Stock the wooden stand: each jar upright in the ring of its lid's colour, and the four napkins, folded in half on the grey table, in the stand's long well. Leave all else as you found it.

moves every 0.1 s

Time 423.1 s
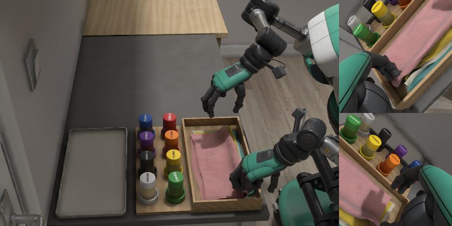C539 R541687481495600499403495475058t515510625i524583626m506583625r490540566l479539560e576658572 L557704428507600499598493480058t515490625i524417626m507417625r490459566l479461559e643688383

L501506500
L501505500
L501503500
hold
hold
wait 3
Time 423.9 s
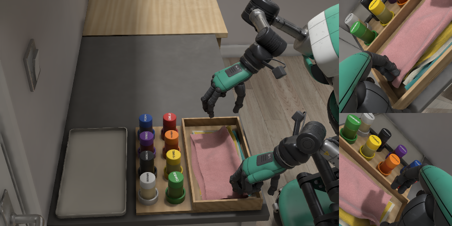C539 R541687481495600499403495475058t515510625i524583626m506583625r490540566l479539560e576658572 L557706429507600499598493480058t515490625i524417626m507417625r490459566l479461559e645688383

L500497500
L500494500
L500491500
L501490500
L500489501
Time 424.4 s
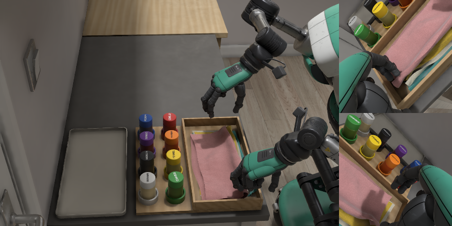C539 R541687481495600499403495475058t515510625i524583626m506583625r490540566l479539560e576658572 L557703428507600499598493480058t515490625i524417626m507417625r490459566l479461559e643688383

L500488501500500501500
L499485500500500502500
L498480500500500502500
L498476501500500502500
L498475501500500503500
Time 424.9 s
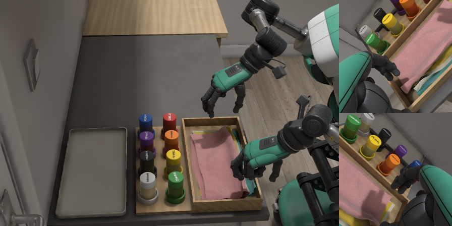C539 R541687481495600499403495475058t515510625i524583626m506583625r490540566l479539560e576658572 L556692429503600499598497480058t515490625i524417626m507417625r490459566l479461559e639687383

L497476500501500503500
L497478500501500503500
L499483500
L499489501
hold
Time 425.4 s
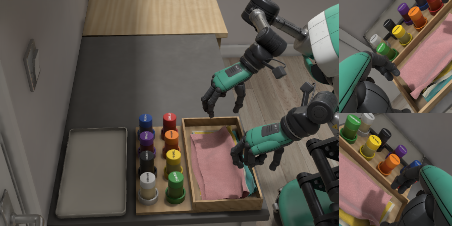C539 R541687481495600499403495475058t515510625i524583626m506583625r490540566l479539560e576658572 L555684429500600500598500480058t515490625i524417626m507417625r490459566l479461559e635685384

L500498500
hold
hold
R501495501t500497500i500503500m500503500 L501496500t500503500i500498500m500497500
R502491501t500491500i500508500m500509500 L502491500t500508500i500492500m500492500
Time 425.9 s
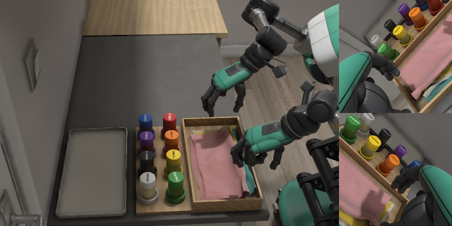C539 R541686481495600499403495475061t515509625i524585626m506585625r490540566l479539560e576657572 L555683429500600500598500480061t515491625i524416626m507415625r490459566l479461559e634685384

R503488502t500486500i500513500m500514500 L502488500t500513500i500487500m500486500e497495501
R504487502t500483499i500513500m500517500 L503487500t500517499i500487500m500483500e497495501
R504484503t500485498i500514499m500515500e502497500 L503485500t500516498i500488499m500484500e497494501
R504485504500500499500e504495501 L503485499e495496502
R504484505i500506499 L503484498t500504499i500494499
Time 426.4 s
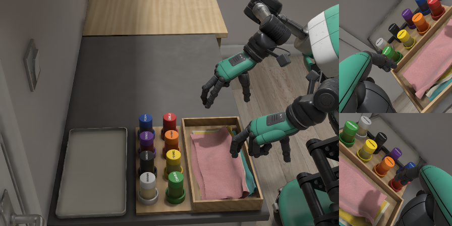C539 R543679482496600498403495475096t515489623i524605625m506606626r490540566l479539560e578655572 L556675428500600500598500480096t515512623i524397625m507394626r490459566l479461559e632682385

R506482505 L504483499i500496499
R508482506500500499500 L506483500
R507482506 L506485499
R507483507 L506486499
R508485508501500499500 L506486499
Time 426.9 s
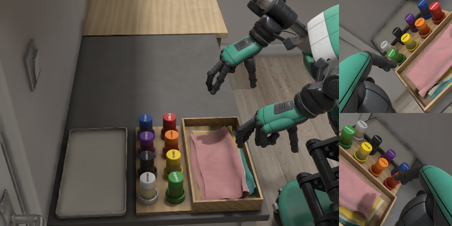C539 R546670486497600499403496475096t515488623i524604625m506606625r490540566l479539560e580651573 L559667428500600500598500480096t515512623i524397625m507393626r490459566l479461559e629680386

R509485509 L506486499
R509485510500500499500 L507487499
R509487510500500499500 L507489499
R509488510 L507490499
R508490510500500499500 L506491499
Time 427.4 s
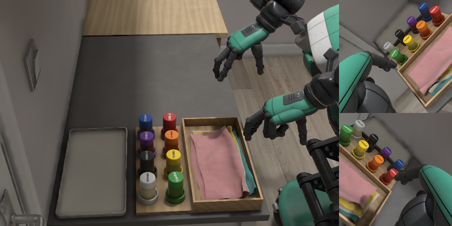C539 R551664490498600499403498475096t515488623i524604625m506606625r490540566l479539560e583648576 L562662427500600500598500480096t515512623i524397625m507393626r490459566l479461559e628678387

R508491509 L506492499
R507492508501500499500 L505494499
R505493507501500499500 L504495499
R503496504 L503497499
L501498500
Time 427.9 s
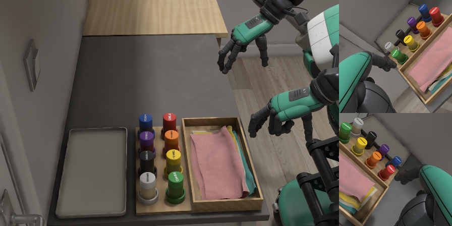C539 R554660494500600500403500475096t515488623i524604625m506606625r490540566l479539560e584647578 L565659427500600500598500480096t515512623i524396625m507393626r490459566l479461559e627677387

hold
hold
hold
hold
hold
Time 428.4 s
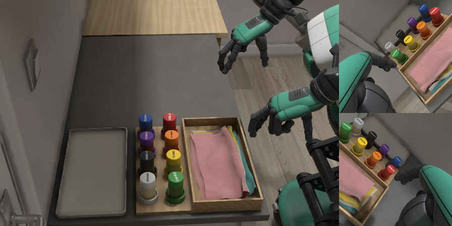C539 R554660494500600500403500475096t515488623i524604625m506606625r490540566l479539560e584647578 L565659427500600500598500480096t515512623i524396625m507393626r490459566l479461559e627677387

hold
hold
hold
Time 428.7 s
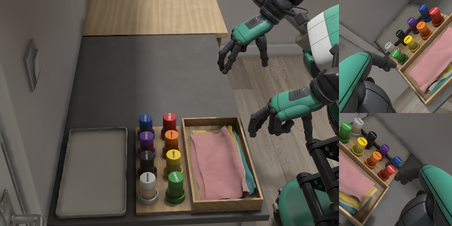C539 R554660494500600500403500475096t515488623i524604625m506606625r490540566l479539560e584647578 L565659427500600500598500480096t515512623i524396625m507393626r490459566l479461559e627677387

hold
hold
hold
hold
hold
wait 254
done
